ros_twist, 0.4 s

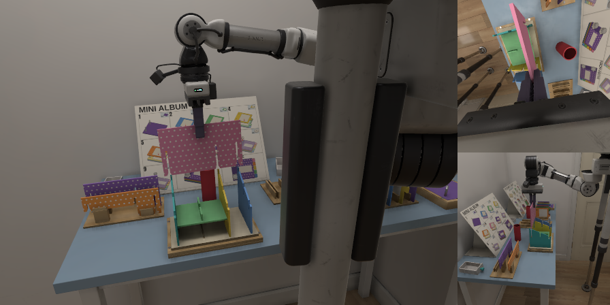R 552 297 250, 0 -1 -100, 99 15 0, 3. Base. Camera -127 257 443, 94 -4 -34, -6 -100 -5

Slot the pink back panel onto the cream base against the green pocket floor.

twist: {linear: {x: 0.008, y: -0.010, z: -0.019}, angular: {x: 0.00, y: 0.00, z: 0.00}}
gripper: {position: 0.000}
cmd_vel: {linear: {x: 0.000, y: 0.000}, angular: {z: 0.000}}
